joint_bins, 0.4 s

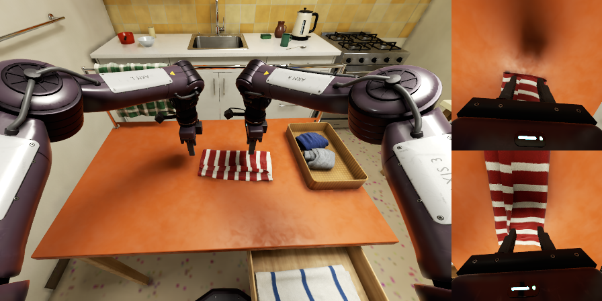R joints 105 6 -120 55 -74 28 47, 621 -94 932, 0 0 -100, 100 2 0, 45. L joints 107 11 -123 60 -72 29 51, 615 128 931, -1 0 -100, 100 3 -1, 43. Torso joints 699. Base. Head 0 46. Camera 141 2 1410, 69 0 -72, 0 -100 0

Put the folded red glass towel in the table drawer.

128 128 128 128 128 128 128 105 128 128 128 129 128 128 128 101 128 158 157 128 128 128
